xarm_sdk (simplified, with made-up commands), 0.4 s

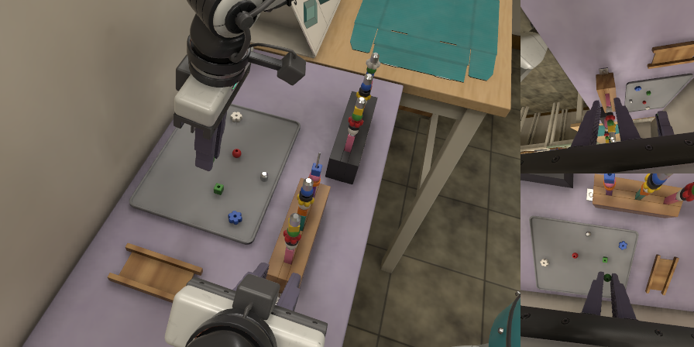R 528 -235 102, 14 -1 -99, 7 100 0, 14. L 384 -72 111, -5 -70 -71, 100 -7 -1, 28. Base. Camera 355 151 605, 14 -59 -79, -96 -27 3
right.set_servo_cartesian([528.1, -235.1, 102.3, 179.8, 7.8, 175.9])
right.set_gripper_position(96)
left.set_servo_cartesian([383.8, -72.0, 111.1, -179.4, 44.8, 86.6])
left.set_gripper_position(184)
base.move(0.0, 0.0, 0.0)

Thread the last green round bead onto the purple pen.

right.set_servo_cartesian([444.1, -239.5, 155.6, 179.8, 7.1, 175.9])
right.set_gripper_position(0)
left.set_servo_cartesian([383.9, -72.1, 111.1, -179.5, 44.8, 86.6])
base.move(-0.1, 0.0, 0.0)
